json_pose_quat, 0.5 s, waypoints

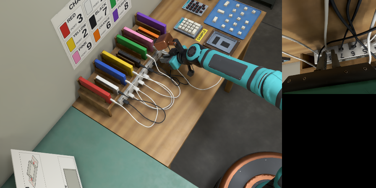R 779 -260 39, 75 -4 -66, 6 100 0, 15. Camera 380 472 1199, 30 -39 -87, -86 -51 -6
{"arm": {"position": [0.779, -0.260, 0.039], "rotation": [0.415, 0.028, 0.910, -0.011], "gripper": 0.015}}

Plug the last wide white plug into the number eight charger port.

{"arm": {"position": [0.787, -0.261, 0.036], "gripper": 0.000}}
